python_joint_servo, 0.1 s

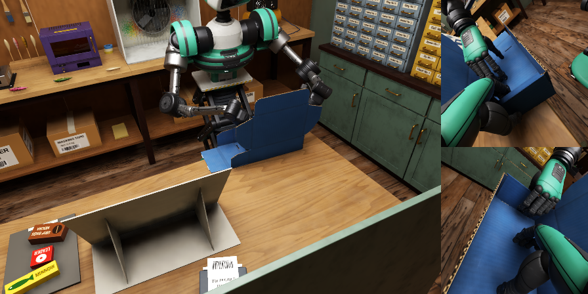R joints 45 24 -39 91 65 -76 -40, 509 -38 816, 1 1 -100, 22 98 1, 83, tips 15 -4 124, 21 94 126, 4 94 125, -13 97 121, -27 97 106. L joints 49 32 -38 85 79 -85 -60, 512 124 826, 0 1 -100, 2 100 1, 8, tips 15 -41 122, 21 -63 124, 4 -64 123, -13 -64 121, -27 -68 109. Torso joints 230. Base. Camera 1472 -519 1584, -77 25 -58, 35 94 -6
right.servo_j([0.779, 0.423, -0.673, 1.590, 1.132, -1.333, -0.699])
right.gripper.move(0.083)
right.move_thumb(0.015, -0.004, 0.124)
right.move_index(0.021, 0.094, 0.126)
right.move_middle(0.004, 0.094, 0.125)
right.move_ring(-0.013, 0.097, 0.121)
right.move_little(-0.027, 0.097, 0.106)
left.servo_j([0.858, 0.559, -0.655, 1.482, 1.383, -1.488, -1.050])
left.gripper.move(0.008)
left.move_thumb(0.015, -0.041, 0.122)
left.move_index(0.021, -0.063, 0.124)
left.move_middle(0.004, -0.064, 0.123)
left.move_ring(-0.013, -0.064, 0.121)
left.move_little(-0.027, -0.068, 0.109)
torso.move(0.230)
base.move(0.000, 0.000, 0.000)

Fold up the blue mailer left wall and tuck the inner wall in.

right.servo_j([0.772, 0.419, -0.688, 1.567, 1.118, -1.327, -0.707])
right.gripper.move(0.068)
right.move_thumb(0.015, 0.005, 0.126)
right.move_index(0.021, 0.093, 0.127)
right.move_middle(0.004, 0.094, 0.126)
left.servo_j([0.877, 0.545, -0.654, 1.486, 1.387, -1.494, -1.034])
left.gripper.move(0.000)
left.move_thumb(0.019, -0.071, 0.106)
left.move_index(0.020, -0.050, 0.120)
left.move_middle(0.004, -0.059, 0.122)
left.move_ring(-0.012, -0.061, 0.120)
left.move_little(-0.027, -0.066, 0.108)
